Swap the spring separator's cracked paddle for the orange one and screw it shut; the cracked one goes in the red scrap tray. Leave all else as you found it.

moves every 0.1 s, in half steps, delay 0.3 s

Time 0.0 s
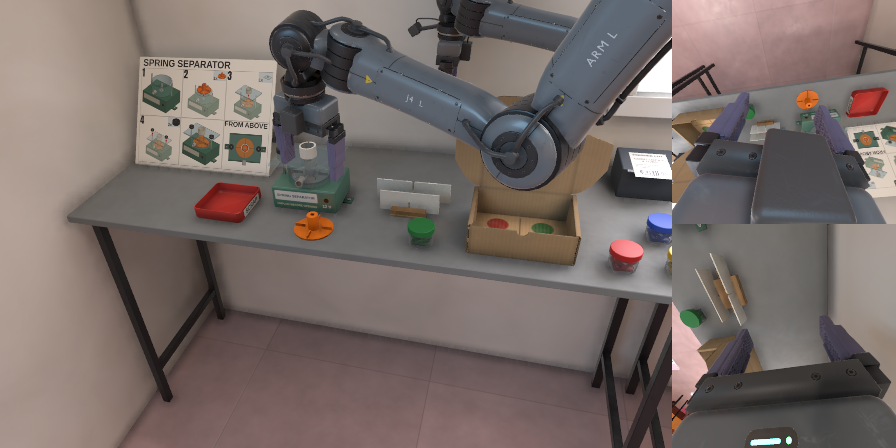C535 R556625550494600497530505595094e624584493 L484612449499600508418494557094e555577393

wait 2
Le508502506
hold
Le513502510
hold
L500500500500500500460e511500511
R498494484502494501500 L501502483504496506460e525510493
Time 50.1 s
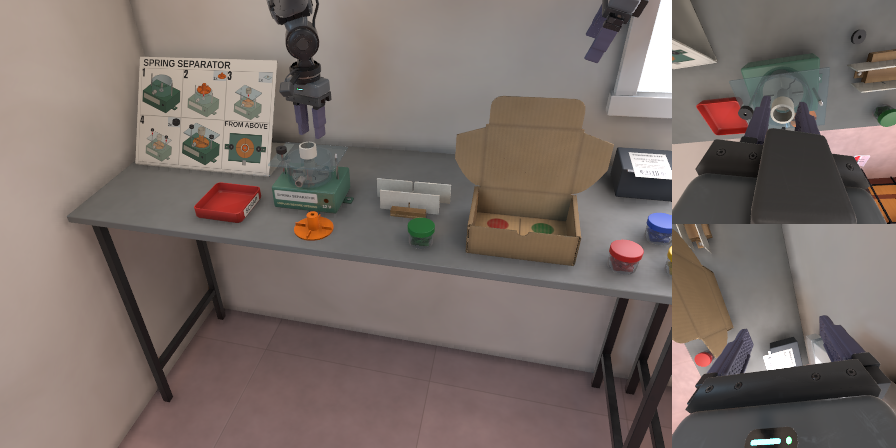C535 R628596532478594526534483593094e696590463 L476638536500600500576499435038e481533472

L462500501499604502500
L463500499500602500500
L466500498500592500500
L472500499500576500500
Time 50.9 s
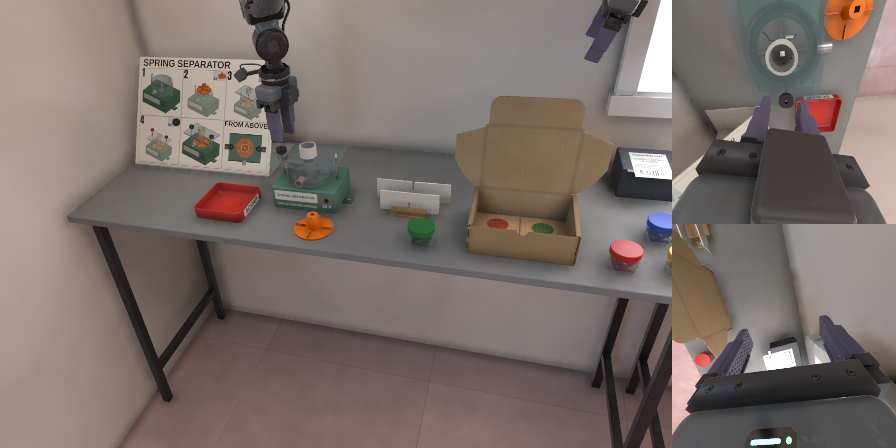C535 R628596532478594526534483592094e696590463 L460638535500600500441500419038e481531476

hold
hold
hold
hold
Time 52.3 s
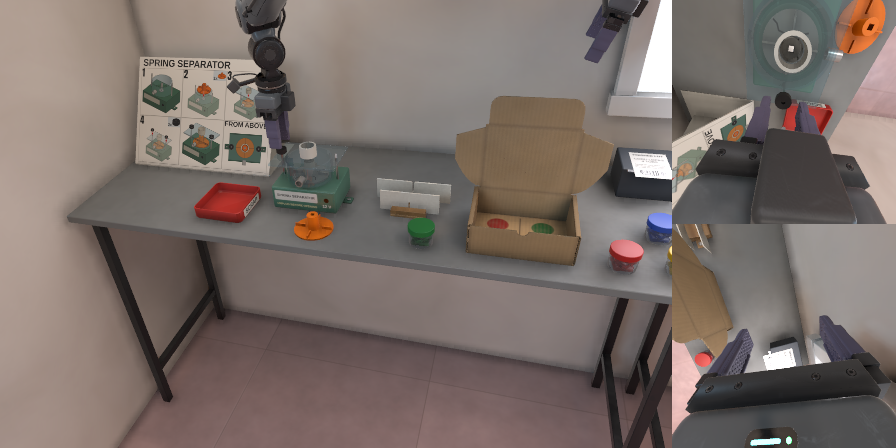C535 R628596532478594526534483593094e696590463 L458642535500600500473500404038e482534477

hold
hold
hold
hold
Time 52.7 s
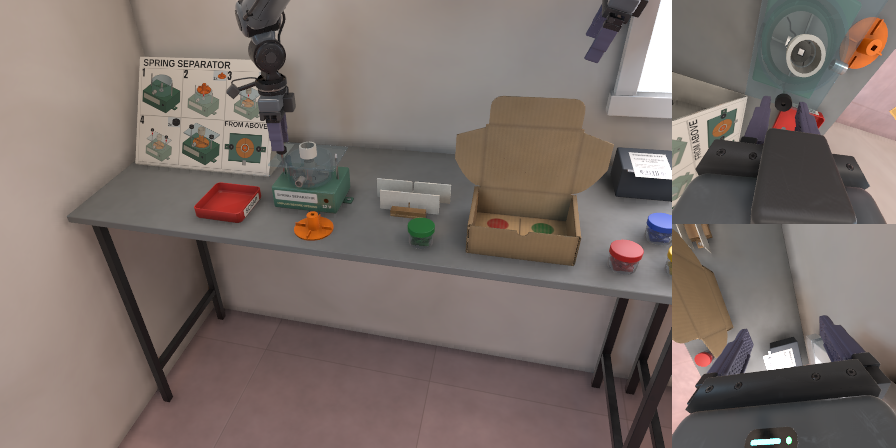C535 R628596532478594526534483593094e696590463 L458643535500600500488500401038e483536477

Le504514495
Le507524490
Le509528489
Le510528491
Le512528492
Le512530492
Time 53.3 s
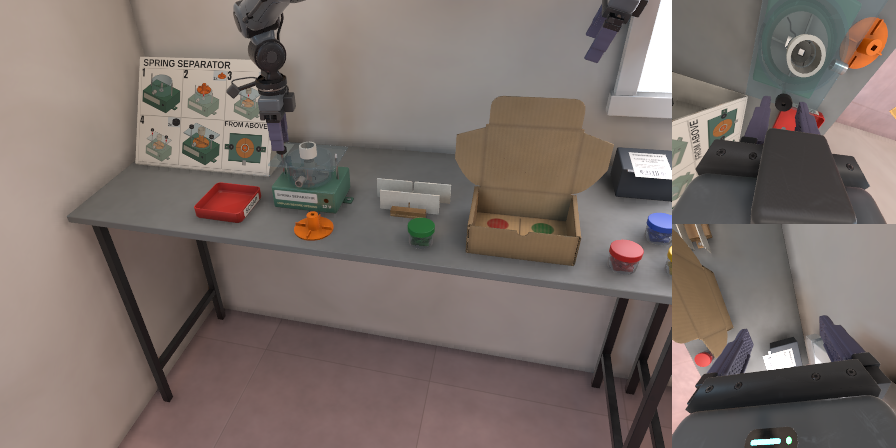C535 R628596532478594526534483593094e696591463 L458643535500600500488500401038e484538476

Le514532493
Le516532494
L499500502e519532495
Le520532498
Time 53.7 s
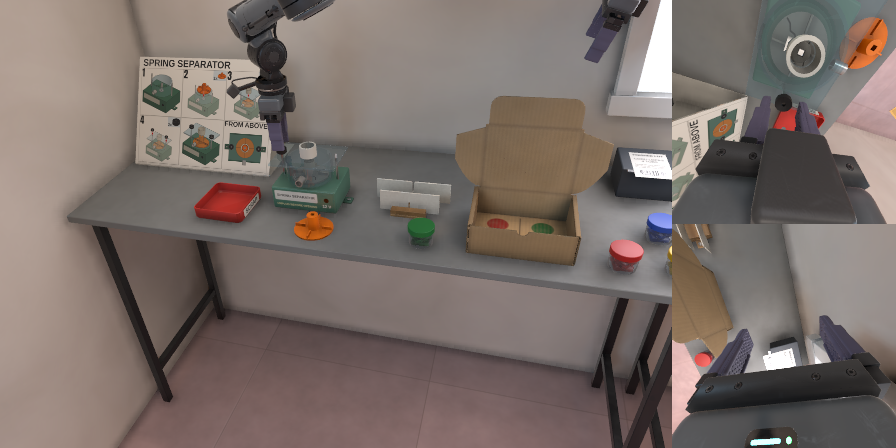C535 R628596532478594526534483593094e696591463 L458643535500600500487500401038e486545474

Le520532498
Le524534499
Le524532499
Le525532502
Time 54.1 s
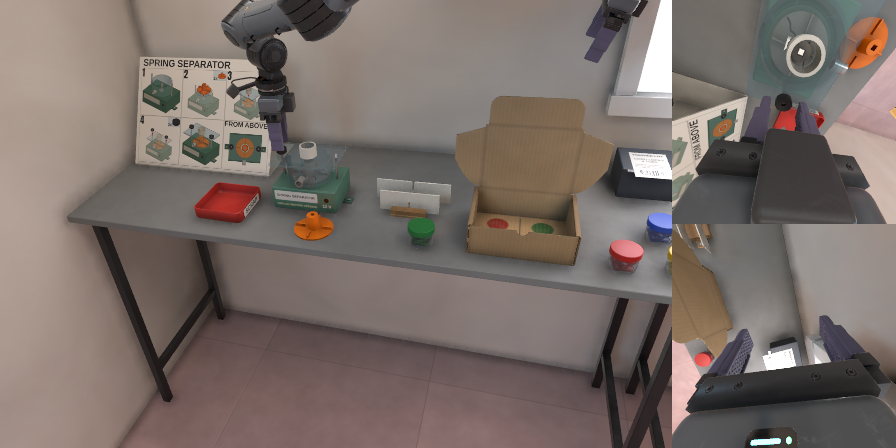C535 R628596532478594526534483592094e696590463 L458643535500600500487500401038e490552474

Le527532503
Le528530505
Le530530506
Le530530506
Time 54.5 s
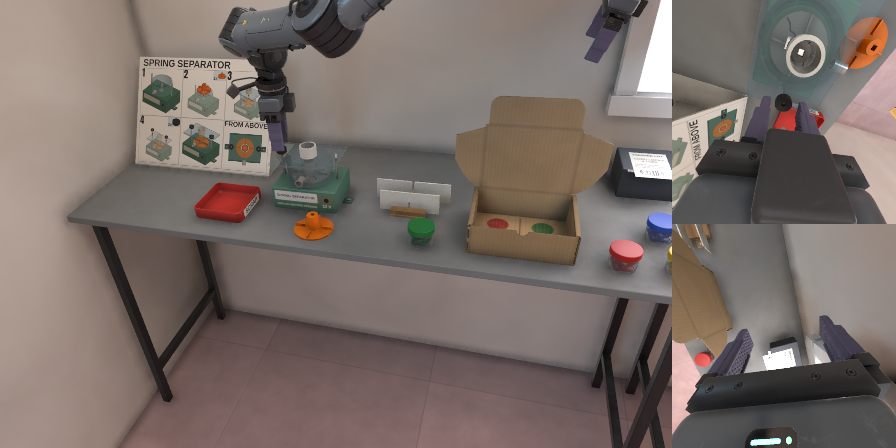C535 R628596532478594526534483593094e696591463 L458643535500600500488500401038e495559474

Le532528507
Le534528508
Le535528509
Le537528509
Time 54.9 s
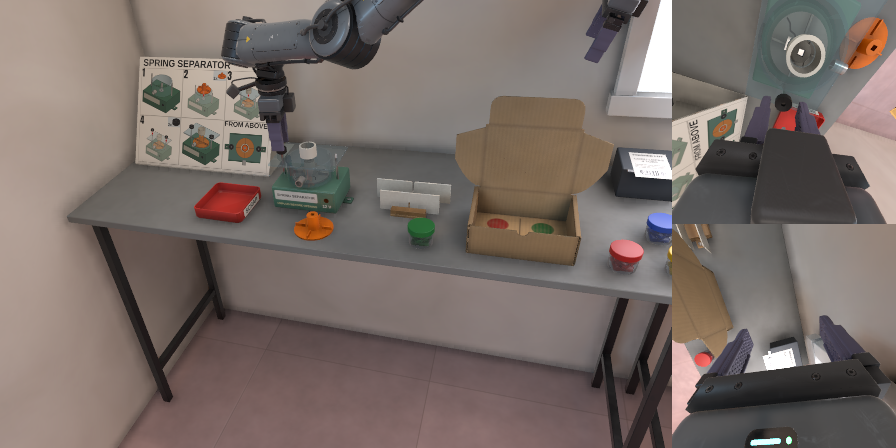C535 R628596532478594526534483592094e696591463 L458643535500600500487500401038e502566476

Le538526508
hold
L501500498
hold
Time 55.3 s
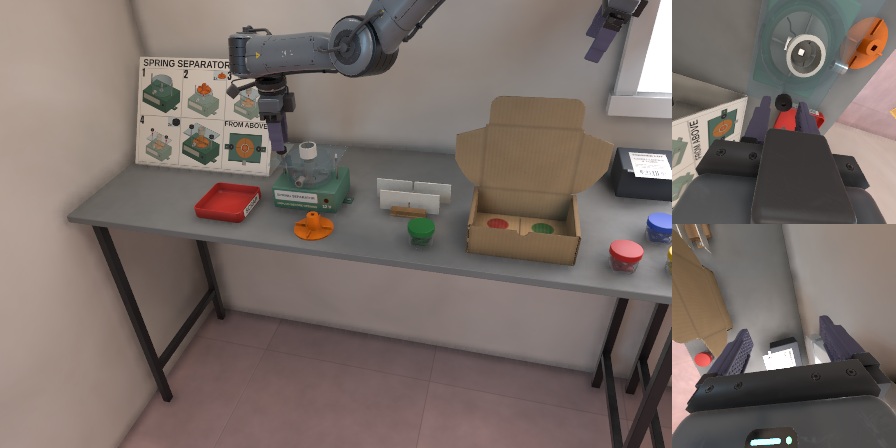C535 R628596532478594526534483592094e696590463 L458643535500600500488500401038e509572478

hold
hold
L501512503
L500522500
